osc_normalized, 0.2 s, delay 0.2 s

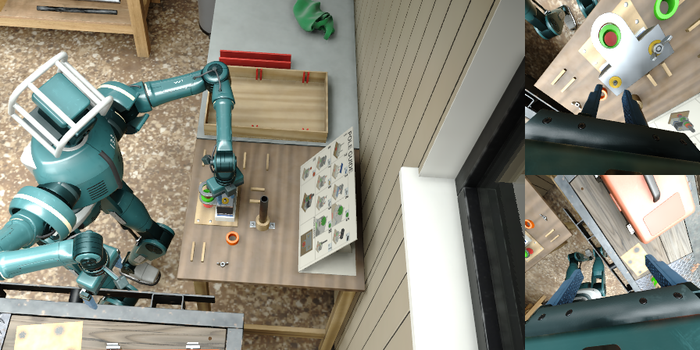R 342 -338 411, 0 0 -100, 0 -100 0, 110. L 439 159 146, -1 0 -100, 58 82 0, 36. Base. Camera 895 -753 1871, -18 51 -84, 92 39 4

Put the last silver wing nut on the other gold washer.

[0.000, 0.000, 0.000, 0.000, 0.000, 0.000, -1.00, 0.101, -0.271, -0.122, 0.005, -0.010, 0.450, 0.35, 0.000, 0.000, 0.000]
